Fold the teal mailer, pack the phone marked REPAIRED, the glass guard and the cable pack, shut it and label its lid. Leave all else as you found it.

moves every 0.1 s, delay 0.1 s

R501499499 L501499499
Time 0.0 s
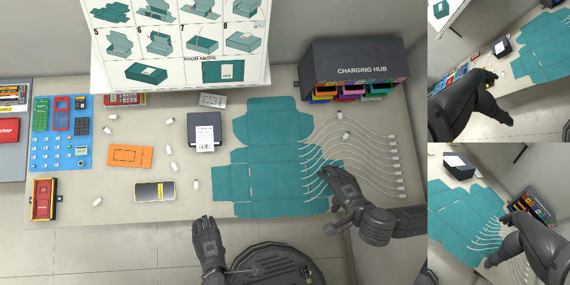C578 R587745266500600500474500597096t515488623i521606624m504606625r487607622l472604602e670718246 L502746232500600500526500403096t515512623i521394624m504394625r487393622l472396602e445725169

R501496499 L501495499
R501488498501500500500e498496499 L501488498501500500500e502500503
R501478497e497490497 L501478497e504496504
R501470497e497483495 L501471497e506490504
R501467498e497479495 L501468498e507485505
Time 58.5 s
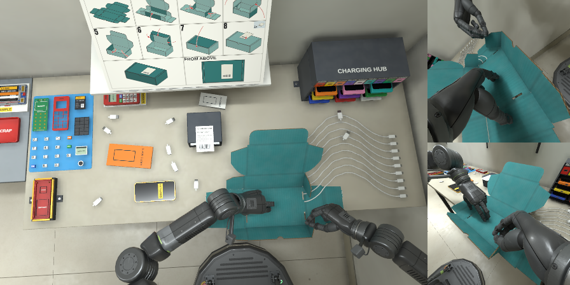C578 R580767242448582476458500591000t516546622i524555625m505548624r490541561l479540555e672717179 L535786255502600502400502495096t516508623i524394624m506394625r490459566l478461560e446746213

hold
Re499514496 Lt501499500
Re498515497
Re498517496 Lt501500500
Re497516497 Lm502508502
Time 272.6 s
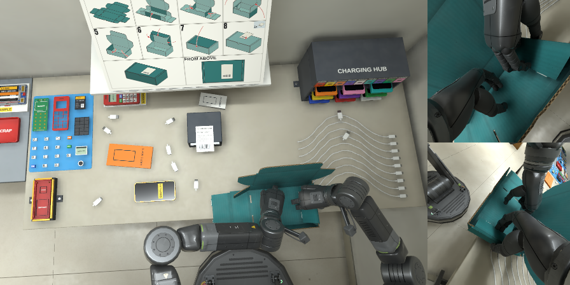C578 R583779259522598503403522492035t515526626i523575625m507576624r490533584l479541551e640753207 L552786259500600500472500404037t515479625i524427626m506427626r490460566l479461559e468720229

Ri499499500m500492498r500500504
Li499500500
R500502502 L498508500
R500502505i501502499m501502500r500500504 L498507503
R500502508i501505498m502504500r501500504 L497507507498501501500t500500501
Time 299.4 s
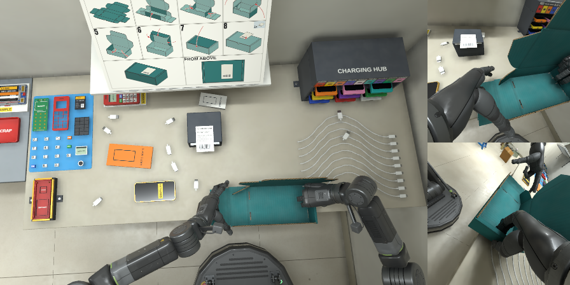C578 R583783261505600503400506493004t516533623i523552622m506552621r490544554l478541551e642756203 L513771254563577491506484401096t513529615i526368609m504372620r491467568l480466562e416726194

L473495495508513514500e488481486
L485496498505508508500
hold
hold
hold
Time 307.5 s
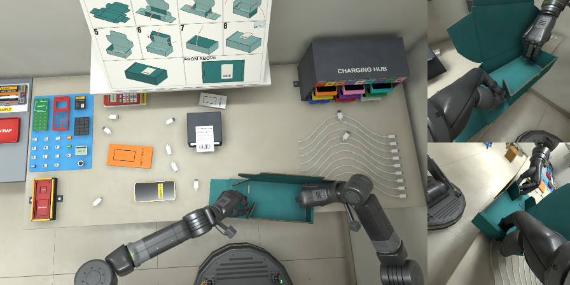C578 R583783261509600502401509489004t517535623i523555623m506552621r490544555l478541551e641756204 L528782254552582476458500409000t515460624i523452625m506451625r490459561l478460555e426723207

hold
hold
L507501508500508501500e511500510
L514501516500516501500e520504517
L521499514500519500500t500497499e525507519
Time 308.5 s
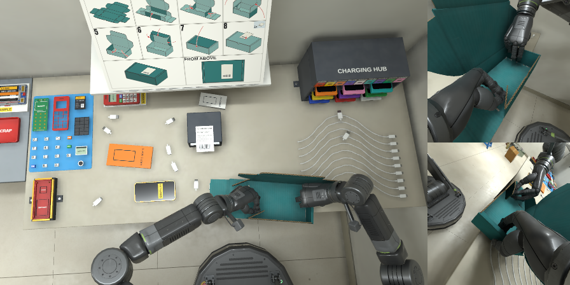C578 R583783261509600502401509489004t517535623i523555623m506552621r490544555l478541551e641756205 L538782253543582463435500424000t515461624i523453625m506451625r490459561l478460555e436726214

L509500481500497500500t501492497i500499499m499502498
L506500486500496500500t501491497i500500499m499503498l501500501
L500499497500496500500t502490497i499501499m499503498
L494496509500496500500t502490497i499502499m500506498
L488490516500495500500e492491496
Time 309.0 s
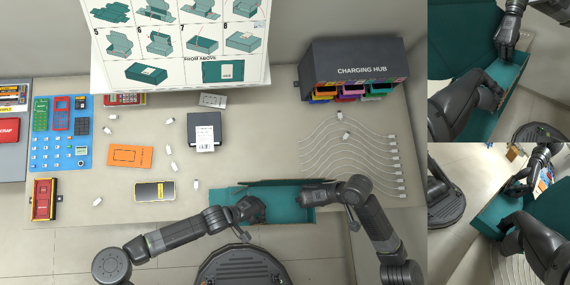C578 R583783261510599503401510488004t517534623i523554623m506552621r490544555l478541551e641756205 L542782246544582464437500422000t514459623i523453625m506451625r490459561l479460555e436723215

L484483517500492500500t502489496i499503498e490486495
R501510499 L482478512500490500500t502487496m499504497l500500499e486482492
L482474508500490500500t502485495i499504498
L470474504502486499500t502484495m499505497r500500499
L453478500504479498500t503484494i499505498m500506497
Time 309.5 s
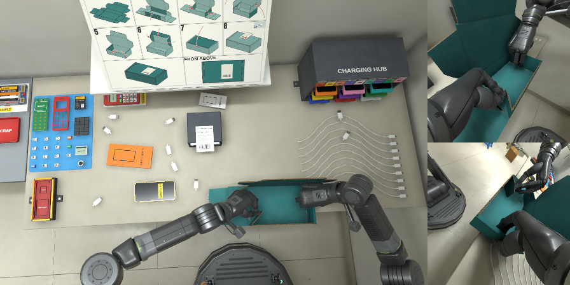C578 R583783261509600503401510488004t517534623i523554623m506553621r490544555l478541551e641755204 L535774252548582470447500415000t514459624i523453624m506452625r490459561l478460555e431717212

L444487500505476498500t502490497i499502499m500504498r500499497l500499498
L449496505503480498500t501499500i501497501m500499500
L458505514502483499500r500499500l501500500
R501510499498500500500 L464510521501483500500t500499499i501497501r500501503l501501503
L472514528502482500500t500498499r500501504
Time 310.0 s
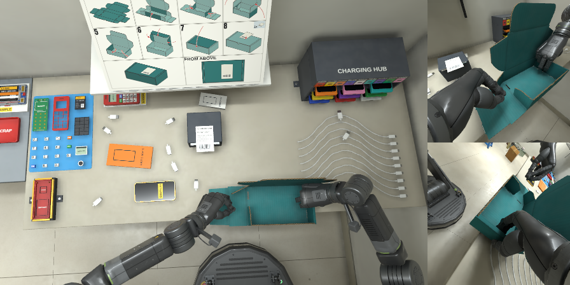C578 R583783261510599503401510488004t517534623i523554623m506552621r490544555l478541551e641755205 L513769255557582492477506403000t514459624i524452625m506450625r490458558l478459553e415717194

L482517534502482500500r500501503
L492520538502486500500t500496499i500499500m500501500r500500501
L500521539501491500500r500500499e517514520
L503516530m500502499l500500499
L503508516t501497499
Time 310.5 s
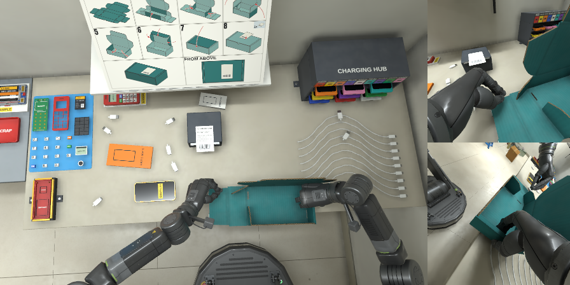C578 R583783261510599502401510488004t517534623i523554623m506552621r490544555l478541551e641755205 L505777271557582508501509400000t514459624i524452625m506450626r490459562l479460556e417725195

hold
hold
hold
hold
L511501501
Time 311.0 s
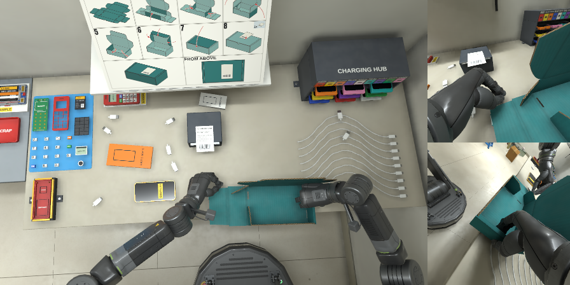C578 R583783261510599502401510488004t517534623i523554623m506552621r490544555l478541551e641755205 L505779275557582509502509400000t514459624i523452625m506450625r490459561l478460555e419726197

L522503502
L530505501
L528505499
L524504489500499500500
L520503478t500497498i501498500
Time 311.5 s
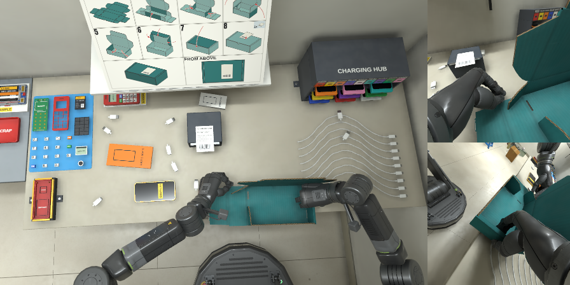C578 R583783261510599502401510488004t517534623i523554623m506552621r490544555l478541551e641755205 L516781275557582509502509400000t514459624i523452625m506450625r490459561l478460555e424730202

L517502470500499500500
L518501469500498500500t500497499e502511497
L523500472500497500500
L526500477500497500500t501493498i500501499m500505498
L520500486t501492497i500500499m500503498
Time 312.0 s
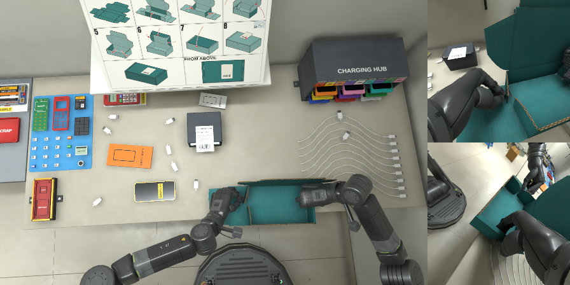C578 R583783261510599502401510488004t517534623i523554623m506552621r490544555l478541551e641755205 L525781262557582511506509401000t514459624i524452625m506450625r490459561l478460555e426736201

Lt501491497i499501499m500503498
Lt501490497i499501499m499504498
Lt502489497
Lt502487496i499503498
Lt503486495m500506497r500499499l501500499
Lt503487495m500505497
L500500502t503488496
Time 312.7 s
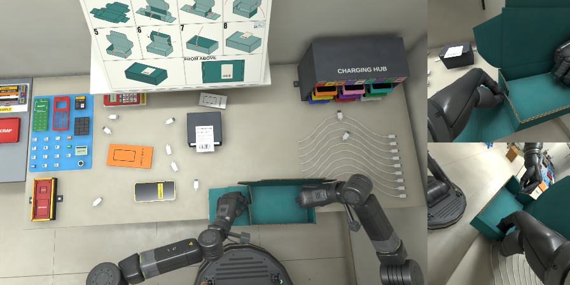C578 R583783261510599502401510488004t517534623i523554623m506552621r490544555l478541551e641755205 L528781259556582512507509401000t514458624i523453624m506451625r490459561l479460555e429739202

hold
Lt502487495m499506497
hold
Lt501493498i500499500m499502499r500499497l500499498
Lt501499500i501497501m500499500
Lt501499499r500500499l500499500
Lr500501503l500501502
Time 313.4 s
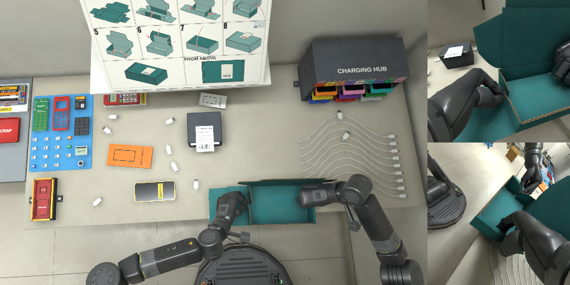C578 R583783261510599502401510488004t517534623i523554623m506552621r490544555l478541551e641755205 L528781259556582512507509401000t513459624i523453625m506450625r490458558l479459553e429739203

Lm500501500l500501503
L502500501t501497499m500502499
L511500506501502500500l501500500
L520500511504505500500
L524500512509505501500i501498500
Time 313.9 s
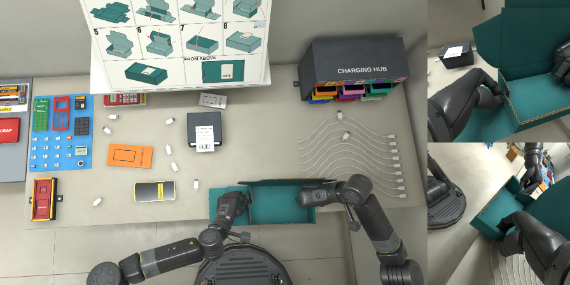C578 R583783261510599502401510488004t517534623i523554623m506552621r490544555l478541551e641755205 L529781260557582511506510401000t514459624i523453625m506450625r490459561l478460555e429740203

L522501510514502501500t502486495i499503498m499506497
L519501510517500500500t504474488i497509495m499512493r500500499e516521501
L516501513517501500500t505469485i496511494m499514492r500499497l500499498
L514500515513502500500i496510494
L511500516508501500500t504478490i497506496m500510494l500499498
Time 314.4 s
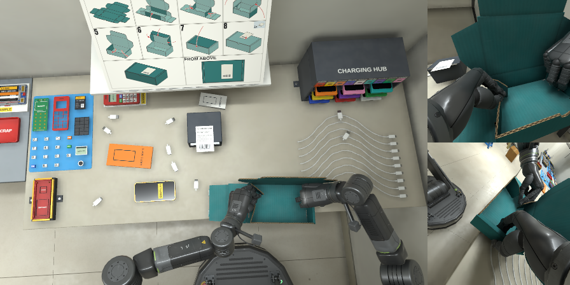C578 R583783261510600502401510488004t517534623i523554623m506552621r490544555l478541551e641755205 L539782266556578526502530405000t514456623i523455624m505451624r490459560l479460554e437747206

L507500512504501499500t503490496i498501499m500505497r499499497l500499498
L502499506t502492497i498500499m501504498
L495497496497501500500t503491497i498504498m503505498
L491493488493501500500t503488495i498507497m501508496
L486487486488500500500t502491496i498506497m500507496
